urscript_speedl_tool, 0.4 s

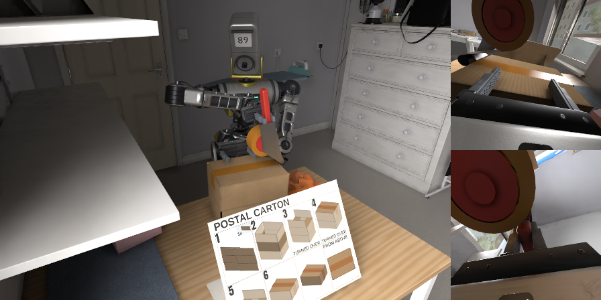R 144 357 963, 31 0 -95, 94 -16 30, 22. L 49 530 1013, 31 -2 -95, -95 0 -31, 100. Base. Camera 1495, -1 44 90, 100 2 0

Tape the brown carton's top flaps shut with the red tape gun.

speedl(in_tool([-0.002, 0.136, 0.000, 0.01, -0.01, -0.68]), a=5) # right
rq_move(255) # right
speedl(in_tool([0.000, 0.000, 0.000, 0.00, 0.00, 0.00]), a=5) # left
rq_move(23) # left
set_base([0.000, 0.000, 0.000])
